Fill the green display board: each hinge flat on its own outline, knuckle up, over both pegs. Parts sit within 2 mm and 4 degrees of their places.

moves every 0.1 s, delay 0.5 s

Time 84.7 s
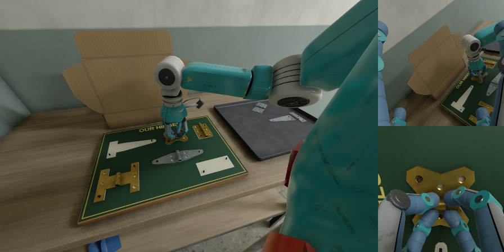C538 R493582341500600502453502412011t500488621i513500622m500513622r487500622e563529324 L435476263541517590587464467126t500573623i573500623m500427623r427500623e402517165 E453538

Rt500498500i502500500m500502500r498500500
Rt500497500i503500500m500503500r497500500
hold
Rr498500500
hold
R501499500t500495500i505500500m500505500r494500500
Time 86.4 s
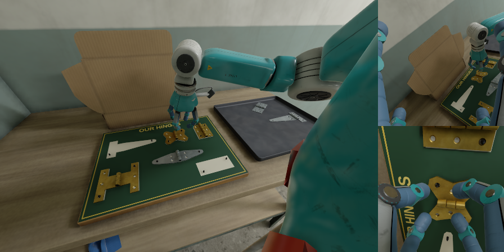C538 R502571348488598518457511410037t500475623i525500623m500525623r475500623e580525326 L435476263541517590587464467126t500573623i573500623m500427623r427500623e402517165 E453538

R545498528504492493500
R545498527503492492500
R545499527502493492500
R545500527502493493500
R546500527502493493500
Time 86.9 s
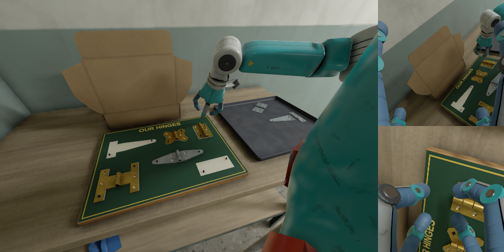C538 R525569363486593533470527409036t500475623i525500623m500525623r475500623e602513325 L435476263541517590587464467126t500573623i573500623m500427623r427500623e402517165 E453538

R546500526502493492500
R546501525501493492500
R546501524500493493500
R547501523499494494500
R547502522494494495500
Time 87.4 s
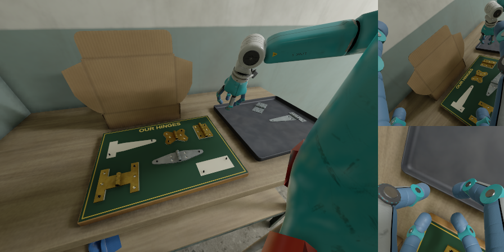C538 R550569379494593535488534407036t500475623i525500623m500525623r475500623e613498324 L435476263541517590587464467126t500573623i573500623m500427623r427500623e402517165 E453538

R546504521489494495500
R542505520485495497500
R536506516484496499500
R528510511485496501500
R521515508487497502500
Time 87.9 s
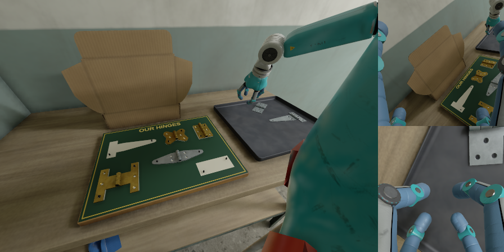C538 R575570392501595532504532405036t500475623i525500623m500525623r475500623e616489325 L435476263541517590587464467126t500573623i573500623m500427623r427500623e402517165 E453538

R512516504491498501500
R505513502495498500500
R502507500
hold
hold
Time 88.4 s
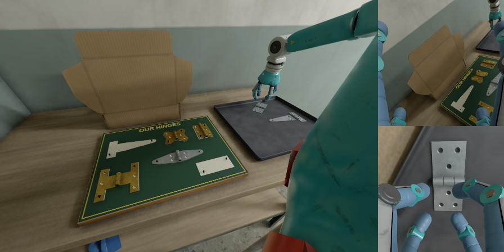C538 R593577399500600503511503401036t500475623i525500623m500525623r475500623e606496330 L435476263541517590587464468126t500573623i573500623m500427623r427500623e402517165 E453538

hold
R501504500500501500500
R501509499
R500511499
R501509500
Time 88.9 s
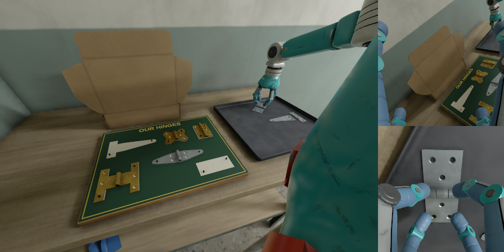C538 R593580399500600500513500401036t500475623i525500623m500525623r475500623e602499332 L435476263541517590587464467126t500573623i573500623m500427623r427500623e402517165 E453538

R500506500
R500504500
R501502500
hold
hold
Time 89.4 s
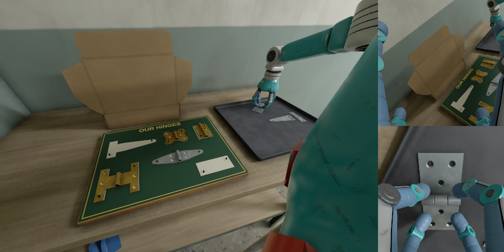C538 R594584399500600500512500401036t500475623i525500623m500525623r475500623e599502333 L435476263541517590587464467126t500573623i573500623m500427623r427500623e402517165 E453538

Rt500504500i497500500m500496500r504500500
Rt500512500i489500500m500488500r512500500
Rt500512500i489500500
Rt500505500i490500500m500495500r505500500
Ri495500500r503500500
Rt500506497i494500497m500492496r508500496
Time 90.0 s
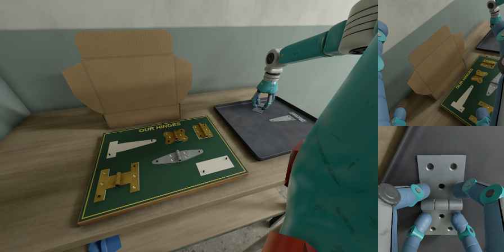C538 R594586399500600500512500401034t500476623i525500623m500524623r476500623e598503333 L435476263541517590587464467126t500573623i573500623m500427623r427500623e402517165 E453538

Rt500516492i482500489m500479488r521500488
Rt500522486i472500480m500470479r530500479
Rt500520487i474500481m500472481
R501497498t500514491i478500485m500476485r524500484
R500493498t500514492
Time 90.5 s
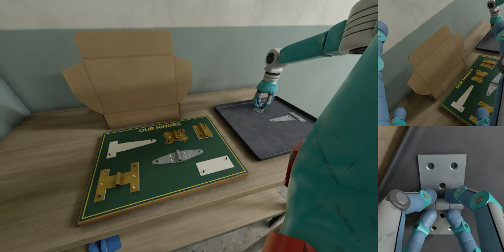C538 R594585399500600500512500401017t500485623i515500623m500516623r484500623e598503333 L435476263541517590587464467126t500573623i573500623m500427623r427500623e402517165 E453538

R501487500
R500483500t500515491i477500484m500475484r525500483
R500482500
R501483499i476500483m500474483r526500482
R501489499t500516490i474500482m500473482r527500481
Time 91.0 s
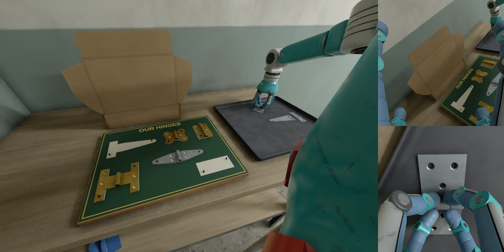C538 R594585399500600500512500401011t500489622i513500622m500514622r486500622e599502332 L435476263541517590587464467126t500573623i573500623m500427623r427500623e402517165 E453538

R500495499t500517490i473500481m500472481r528500480
Rt500519488i473500480m500471480r529500479
R500498500t500519487i472500479m500471478r530500478
R500497500t500520486i471500477m500470477r531500476
R498491498502501500500t500521486i470500477m500469476
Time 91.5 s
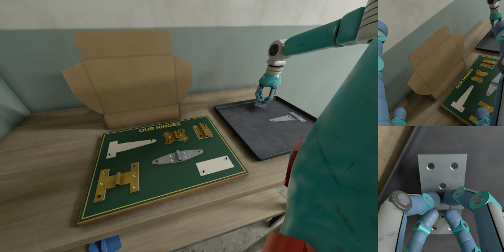C538 R594577399500600500512500401011t500489622i513500622m500513622r486500623e603497332 L435476263541517590587464467126t500573623i573500623m500427623r427500623e402517165 E453538

R493484495505502500500t500521485i469500475m500468475r532500474
R485481488509503499500t500522484i468500474m500467474r533500473
R476482481513503499500
R466486475515504500500e523474487
R459490471514506502500e516483489
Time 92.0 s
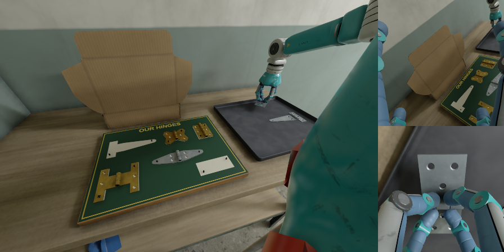C538 R593576399500600501511501401011t500489622i513500622m500513622r487500623e605496331 L435476263541517590587464467126t500573623i573500623m500427623r427500623e402517165 E453538

R456493468511507504500
R456495468506507506500
R456496467502507506500
R458497466499508506500
R459498465498508507500
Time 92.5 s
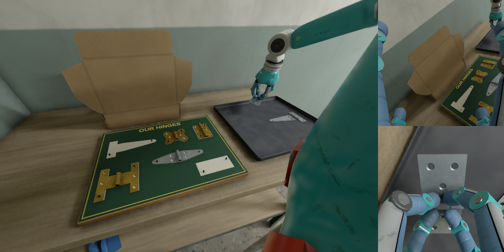C538 R576568387502596526503526404011t500489621i513500622m500513622r487500623e617484325 L435476263541517590587464467126t500573623i573500623m500427623r427500623e402517165 E453538

R461499464498508507500
R462499462498509507500
R464500461497509507500
R466502459497508507500
R468503457497508507500
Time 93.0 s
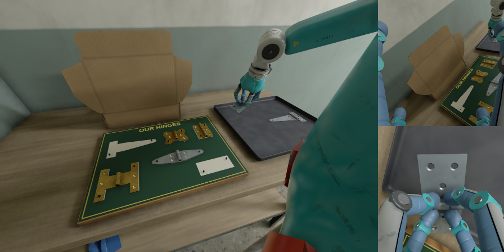C538 R556567371495596529488528405011t500489621i513500622m500513622r487500623e617489324 L435476263541517590587464467126t500573623i573500623m500427623r427500623e402517165 E453538

R470503455497508507500
R474503454496508506500
R478502452493507503500e485527491
R482501452489507500500e483524494
R488502454487506496500
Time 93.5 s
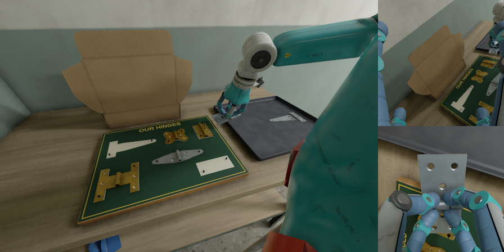C538 R536568350487596526470521407011t500489621i513500622m500513622r487500623e613504321 L435476263541517590587464467126t500573623i573500623m500427623r427500623e402517165 E453538

R494503458486505493500
R497505465488504493500
R499508472491503494500
R500511482495502496500
R500511491498501498500
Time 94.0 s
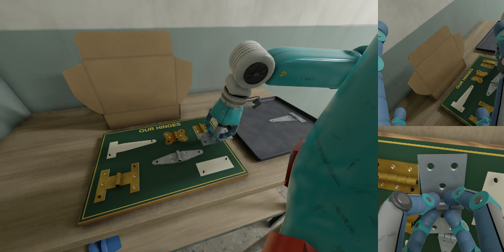C538 R525571324488598513456507410011t500489621i513500622m500513622r487500623e604520316 L435476263541517590587464467126t500573623i573500623m500427623r427500623e402517165 E453538

R500506496499501499500
R500501498
hold
hold
R501502501
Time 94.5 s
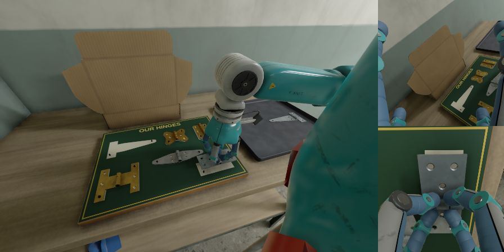C538 R525576311497600500452499412011t500489621i513500622m500513622r487500623e598527314 L435476263541517590587464467126t500573623i573500623m500427623r427500623e402517165 E453538

R501505501500499501500
R501506500
R501505500
R500504499
R500503500
R500504500
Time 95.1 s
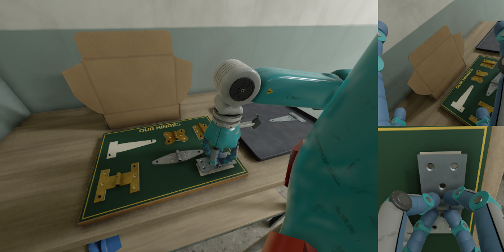C538 R524578311497600499452498412011t500489621i513500622m500513622r487500623e598527313 L435476263541517590587464467126t500573623i573500623m500427623r427500623e402517165 E453538

R500504500
hold
hold
Rt500520486i471500477m500470476r531500476
Rt500509494i484500489m500482489r518500488
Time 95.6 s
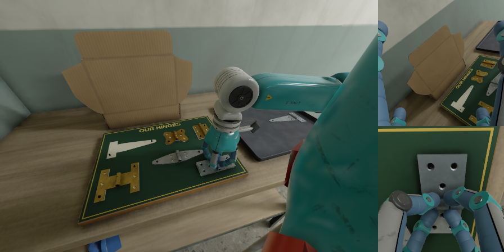C538 R525581311497600499452498412011t500489621i513500622m500513622r487500623e599528312 L435476263541517590587464467126t500573623i573500623m500427623r427500623e402517165 E453538

Rt500496500i500500498m500500498r500500498
Rt500491502i507500501m500507501r493500501
Rt500490502i508500501m500508501r492500501
Rt500491502i508500502m500508502r492500501
Rt500495501i504500501m500504501r496500500
Ri503500501m500501500r499500500
R501496500t500492501i508500501m500504500r497500500
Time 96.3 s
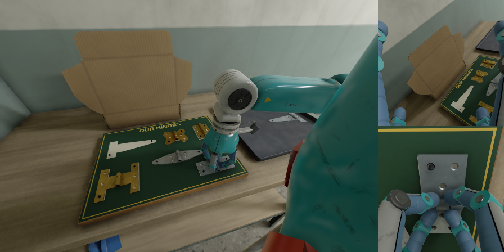C538 R524582311497600500452498412015t500486621i515500622m500515622r485500622e599528312 L435476263541517590587464467126t500573623i573500623m500427623r427500623e402517165 E453538

R501490500t500492501i509500501
R502482504502501501500t500496500i504500500m500503500
R505476511504501503500t500502500
R510476521508500504500i498500500
R516481532512500505500i498500500
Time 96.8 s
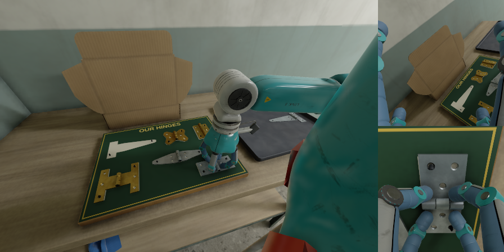C538 R525581311497600499452498412032t500477623i522500623m500522623r478500623e599528312 L435476263541517590587464467126t500573623i573500623m500427623r427500623e402517165 E453538

R523485537514501504500
R529487537515501502500
R534489535514501500500e531465498
R538490533512501497500e529463498
R542491529509502495500e525463496
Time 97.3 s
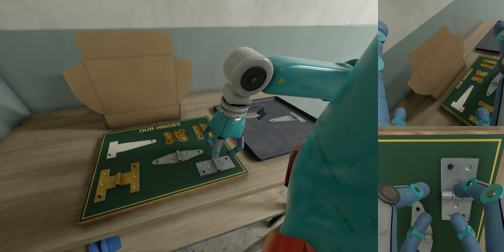C538 R528571320491599511451505413036t500475623i526500623m500525623r476500623e605521315 L435476263541517590587464467126t500573623i573500623m500427623r427500623e402517165 E453538

R544491526507502494500e523461495
R545492523505502493500
R546492522502502493500
R547493521500502493500
R548494521499502493500
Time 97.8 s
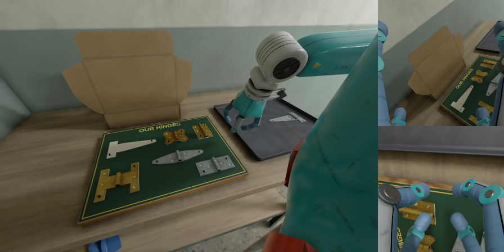C538 R547565339494594533450526417036t500475623i525500623m500525623r476500623e621502313 L435476263541517590587464467126t500573623i573500623m500427623r427500623e402517165 E453538

R548495520499503494500e509469492
R548495520499502494500
R548497520499502495500
R547500520499502495500e510502482
R547503521499502496500e510516479
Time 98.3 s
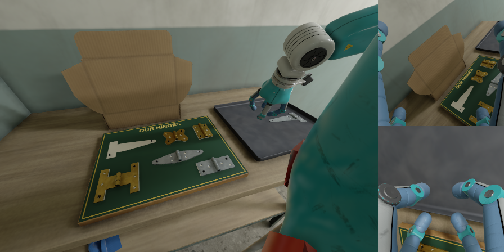C538 R575562353508593536452535420036t500475623i525500623m500525623r476500623e630481310 L435476263541517590587464467126t500573623i573500623m500427623r427500623e402517165 E453538

R546506522498502497500e506514486
R545511523495501499500
R542515524491501502500
R537517523487501505500
R530517520486500508500
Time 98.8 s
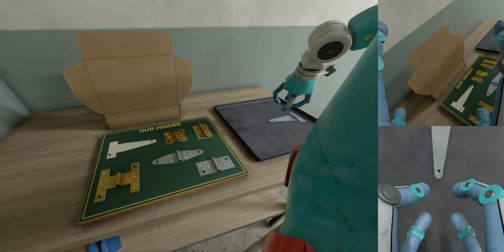C538 R598562363516593534452537421036t500475623i525500623m500525623r476500623e635476302 L435476263541517590587464467126t500573623i573500623m500427623r427500623e402517165 E453538

R523518516487500509500
R517520512487500509500
R511519508490500507500
R505516503494500504500
R502511501
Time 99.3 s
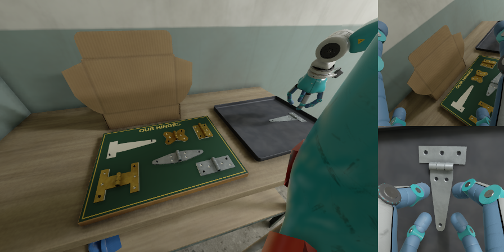C538 R619570375511598516449519416036t500475623i525500623m500525623r476500623e632481307 L435476263541517590587464467126t500573623i573500623m500427623r427500623e402517165 E453538

R501504500499500500500
hold
hold
R500505499
R500511498
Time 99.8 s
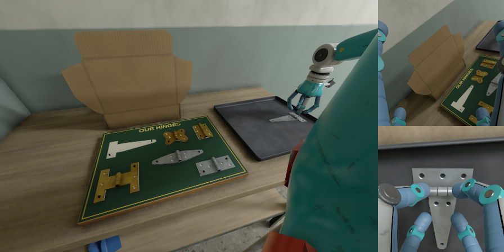C538 R624580378500600500447500415036t500475623i525500623m500525623r476500623e625494313 L435476263541517590587464468126t500573623i573500623m500427623r427500623e402517165 E453538

R499512498
R500509499
R500506500
R500505500
hold
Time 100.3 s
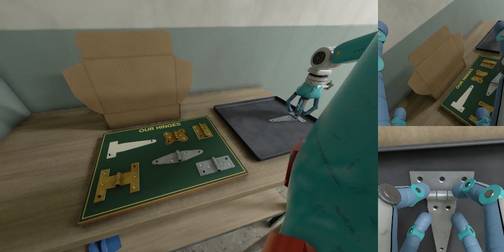C538 R624582378500600500447500415036t500475623i525500623m500525623r476500623e624496314 L435476263541517590587464467126t500573623i573500623m500427623r427500623e402517165 E453538

hold
Rt500505500i496500500m500496500r504500500
Rt500512500i488500500m500488500r512500500
Rt500512500i488500500m500488500
Rt500506498i492500497m500492497r508500497
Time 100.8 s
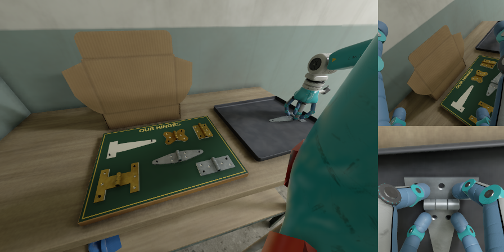C538 R624586378500600500447500415036t500475623i524500623m500525623r476500623e622498314 L435476263541517590587464467126t500573623i573500623m500427623r427500623e402517165 E453538

Rt500514491i480500487m500479487r521500487
Rt500522485i471500478m500470477r530500477
R501500499t500519488i474500482m500473481r527500481
R501497499t500518488i472500479m500471479r528500479
R501493499i471500478m500471478r529500478
R500487500t500519487m500470477r530500477
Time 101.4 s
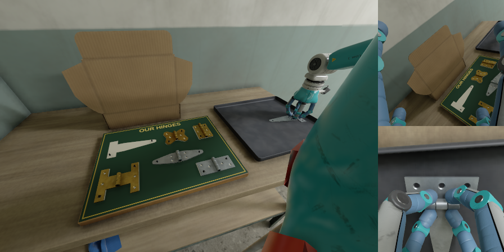C538 R623586378500600500447500415016t500486623i514500622m500515623r485500623e622498314 L435476263541517590587464467126t500573623i573500623m500427623r427500623e402517165 E453538

R500483500t500520486i470500476m500469476r531500476
R500482500
R501483499
R500489499
R500495500
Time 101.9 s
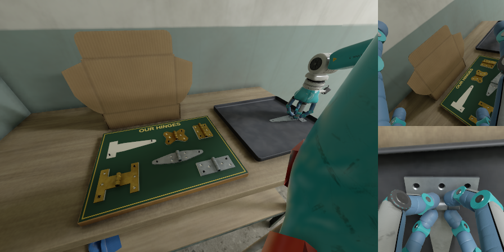C538 R624584378500600500447500415012t500489621i513500621m500514622r486500622e623496313 L435476263541517590587464467126t500573623i573500623m500427623r427500623e402517165 E453538

hold
hold
R499489499502499499500
R497480498505498498500
R492475498510495495500e515474486
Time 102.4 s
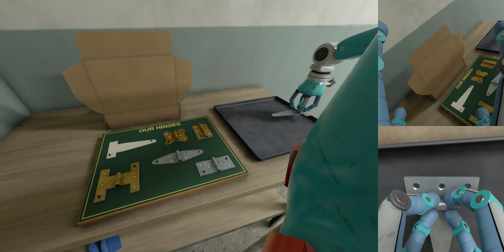C538 R623578378500600500447500415012t500489621i513500621m500514622r486500622e626491313 L435476263541517590587464467126t500573623i573500623m500427623r427500623e402517165 E453538

R486475497513493493500
R480478496515492492500
R477482496515492492500
R474485496514491492500
R470487495513489492500
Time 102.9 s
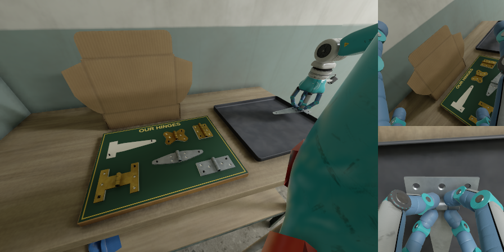C538 R622571378504600508451509413012t500489621i513500621m500514622r486500622e630484310 L435476263541517590587464467126t500573623i573500623m500427623r427500623e402517165 E453538

R466489495512487493500
R463491495509485494500
R460493495505483495500
R458495494502482495500
R459496493500481495500
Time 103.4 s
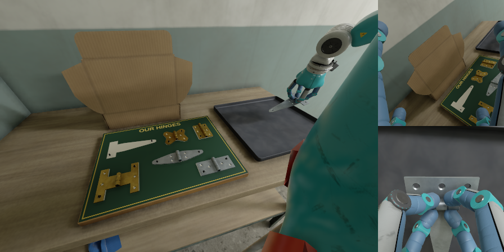C538 R611563376515593533467536413012t500489621i513500621m500514622r486500622e633473306 L435476263541517590587464467126t500573623i573500623m500427623r427500623e402517165 E453538

R461496493499481496500e486494519
R461496493498481496500
R462497493498481496500
R463497492498481496500
R464497491499481496500
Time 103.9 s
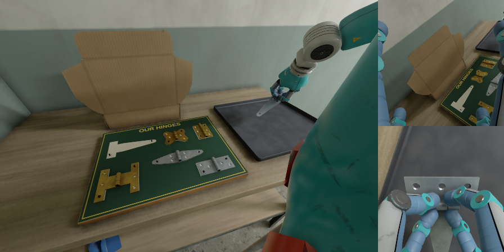C538 R589559374512587548498548412012t500489621i513500621m500514622r486500622e630474310 L435476263541517590587464467126t500573623i573500623m500427623r427500623e402517165 E453538

R465497491499481496500
R466498491500481496500
R466498491500482496500
R466498490500482496500
R467498490500481496500
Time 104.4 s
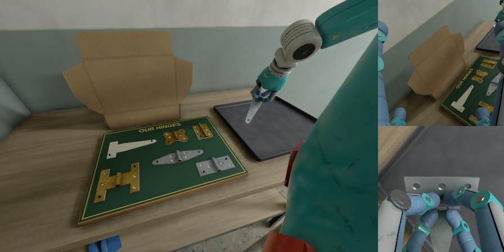C538 R568558370502588548533545417012t500489621i513500621m500514622r486500622e623473320 L435476263541517590587464468126t500573623i573500623m500427623r427500623e402517165 E453538

R467498490500481496500
R467498490500481496500
R467498489501481496500
R468498489501481496500
R468498489501481496500
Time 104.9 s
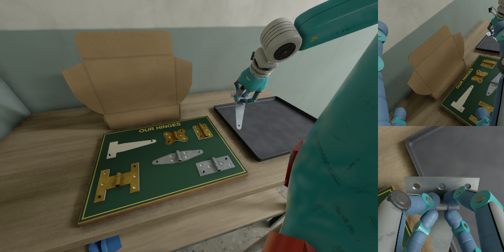C538 R549558365492588547563540434012t500489621i513500621m500514622r486500622e617482325 L435476263541517590587464468126t500573623i573500623m500427623r427500623e402517165 E453538

R468499489501481496500
R468499489502482496500
R468498489502482497500
R468498489502481497500
R468498488502481496500
